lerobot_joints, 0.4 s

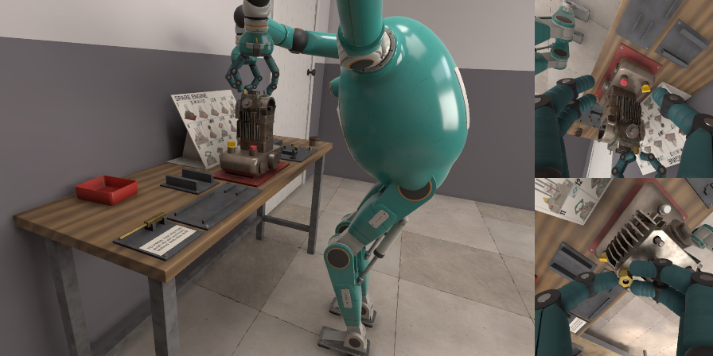R joints 117 16 -65 70 91 -100 -143, 471 128 976, 0 0 -100, -74 -67 0, 11, tips 0 -15 130, 12 13 130, -12 14 131. L joints 93 124 -61 136 122 -72 -120, 327 326 1002, 11 -24 -97, 91 42 0, 63, tips 0 41 145, 12 -39 147, -12 -39 147. Torso joints 420. Base. Camera -89 1158 1063, 38 -86 -33, -91 -42 4
{"right_j1.pos": 117.5, "right_j2.pos": 15.9, "right_j3.pos": -64.9, "right_j4.pos": 69.7, "right_j5.pos": 90.7, "right_j6.pos": -100.0, "right_j7.pos": -143.1, "right_grip.pos": 9, "right_thumb_x.pos": 0.0, "right_thumb_y.pos": -14.6, "right_thumb_z.pos": 129.6, "right_index_x.pos": 11.5, "right_index_y.pos": 13.3, "right_index_z.pos": 130.5, "right_middle_x.pos": -11.5, "right_middle_y.pos": 13.8, "right_middle_z.pos": 130.7, "left_j1.pos": 93.0, "left_j2.pos": 124.5, "left_j3.pos": -61.3, "left_j4.pos": 135.5, "left_j5.pos": 122.4, "left_j6.pos": -71.6, "left_j7.pos": -120.5, "left_grip.pos": 50, "left_thumb_x.pos": 0.0, "left_thumb_y.pos": 40.6, "left_thumb_z.pos": 145.5, "left_index_x.pos": 11.5, "left_index_y.pos": -39.4, "left_index_z.pos": 146.7, "left_middle_x.pos": -11.5, "left_middle_y.pos": -39.1, "left_middle_z.pos": 146.6, "t1.pos": 419.5, "forward.pos": 0.0, "left.pos": 0.0, "turn_left.pos": 0.0}

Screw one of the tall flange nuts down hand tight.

{"right_j1.pos": 117.4, "right_j2.pos": 16.0, "right_j3.pos": -64.8, "right_j4.pos": 69.9, "right_j5.pos": 90.7, "right_j6.pos": -100.0, "right_j7.pos": -142.0, "right_grip.pos": 2, "right_thumb_x.pos": 0.0, "right_thumb_y.pos": -9.6, "right_thumb_z.pos": 129.6, "right_index_x.pos": 11.5, "right_index_y.pos": 8.8, "right_index_z.pos": 130.5, "right_middle_x.pos": -11.5, "right_middle_y.pos": 9.3, "right_middle_z.pos": 130.7, "left_j1.pos": 93.0, "left_j2.pos": 124.5, "left_j3.pos": -61.3, "left_j4.pos": 135.5, "left_j5.pos": 122.4, "left_j6.pos": -71.6, "left_j7.pos": -120.5, "left_grip.pos": 50, "left_thumb_x.pos": 0.0, "left_thumb_y.pos": 40.7, "left_thumb_z.pos": 145.5, "left_index_x.pos": 11.5, "left_index_y.pos": -40.0, "left_index_z.pos": 146.7, "left_middle_x.pos": -11.5, "left_middle_y.pos": -39.3, "left_middle_z.pos": 146.6, "t1.pos": 419.5, "forward.pos": 0.1, "left.pos": 0.0, "turn_left.pos": 0.0}
